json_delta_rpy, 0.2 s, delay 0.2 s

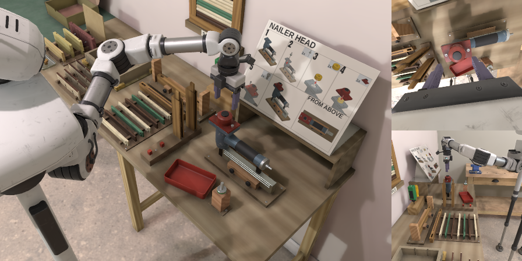R 778 -19 289, 0 -1 -100, 8 -100 1, 69. Base. Camera 92 -715 1110, 44 55 -70, 78 -62 0

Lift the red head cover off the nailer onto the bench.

{"arm": {"position": {"x": 0.1, "y": -0.1, "z": -18.3}}, "base": {"forward": -0.3, "left": -0.3, "turn_left": 0.0}}
